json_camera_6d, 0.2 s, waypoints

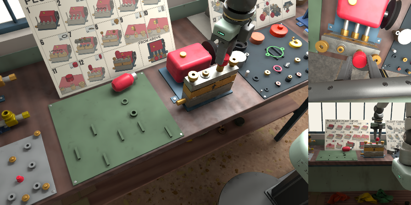R 188 -126 676, -1 59 80, 67 -59 44, 30. Camera 621, 1 -60 -80
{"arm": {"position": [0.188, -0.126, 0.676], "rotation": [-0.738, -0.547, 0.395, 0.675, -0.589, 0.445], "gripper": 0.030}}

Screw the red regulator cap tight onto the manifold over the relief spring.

{"arm": {"position": [0.187, -0.124, 0.677], "rotation": [-0.741, -0.545, 0.392, 0.671, -0.591, 0.447], "gripper": 0.020}}
